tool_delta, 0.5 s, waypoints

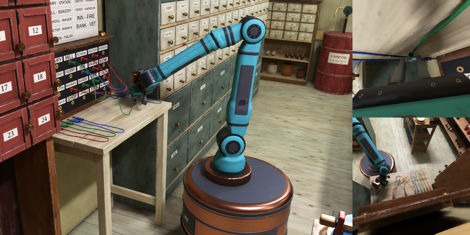R -196 648 1942, -36 64 68, -88 0 -47, 26. Camera 678, 1 36 93, 100 -4 0

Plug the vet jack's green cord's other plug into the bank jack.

R499500522502500502500
